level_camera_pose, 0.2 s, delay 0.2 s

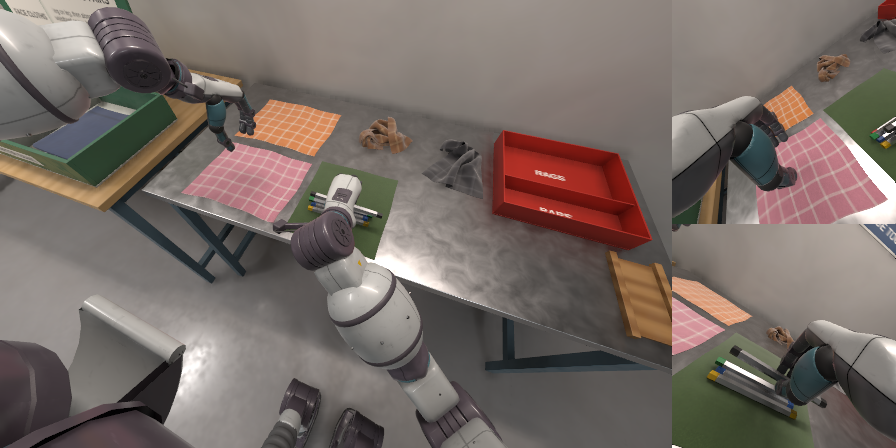R 27 507 389, 15 90 41, 32 -43 84, 9, tips 21 42 153, 29 72 154, 6 72 154. L -249 391 517, 0 100 -1, -41 -1 -91, 50, tips 21 -23 153, 30 -93 155, 6 -93 154. Base. Head 24 57. Camera 584, 0 84 54, 100 0 0
R507627347515590541532457584009t500500500i500500500m500500500 L438598379500600499459499409050t500500500i500500500m500500500 B500500500 E500500

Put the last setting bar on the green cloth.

R503631349514590541532457584000t501521493i500486495m501490495
